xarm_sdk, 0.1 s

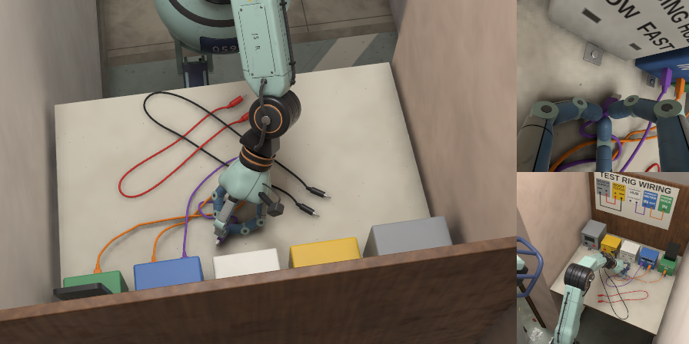R 584 -81 9, 47 -43 -77, -26 -90 34, 8, tips 0 -10 132, 14 8 131, -9 7 132. Base. Camera 1126 -98 1328, -44 6 -90, 16 99 -1
arm.set_servo_cartesian([584.0, -80.9, 9.2, 156.0, -32.7, -2.8])
arm.set_gripper_position(50)
arm.move_thumb(0.0, -9.7, 132.2)
arm.move_index(13.7, 7.5, 131.2)
arm.move_middle(-8.8, 7.1, 132.4)
base.move(0.0, 0.0, 0.0)

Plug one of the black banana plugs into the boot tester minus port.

arm.set_servo_cartesian([583.4, -81.2, 8.4, 156.1, -32.7, -2.8])
arm.set_gripper_position(29)
arm.move_thumb(0.0, -7.4, 130.6)
arm.move_index(13.7, 7.5, 130.9)
arm.move_middle(-6.9, 3.8, 130.5)
base.move(0.1, 0.0, 0.0)
